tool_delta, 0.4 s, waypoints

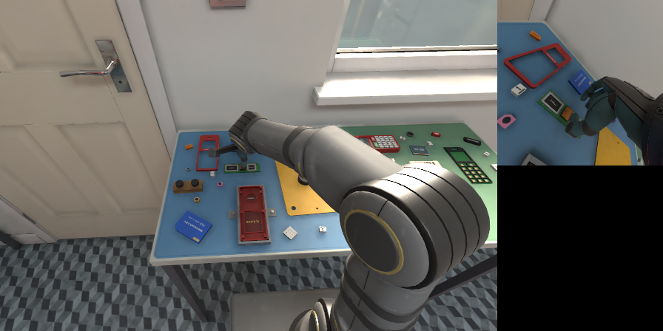R -15 495 468, 1 100 0, -4 0 100, 18, tips 14 18 90, 14 61 91, 6 37 63. Base. Head -3 48. Camera 1325, 0 74 67, 100 0 0

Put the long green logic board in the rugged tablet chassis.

R504495526499501500501t500500500i500500500m500500500 E499500
